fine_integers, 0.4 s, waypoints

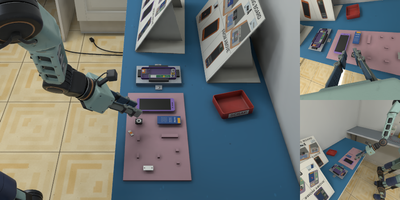R 524 155 874, 68 19 -71, 26 -97 -1, 27. Camera 429 -632 1692, 13 70 -70, 98 -18 0
52394,15544,87397,-27844,-3589,-11547,2659

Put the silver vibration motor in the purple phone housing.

50611,11069,85314,-26773,-4873,-12307,2658
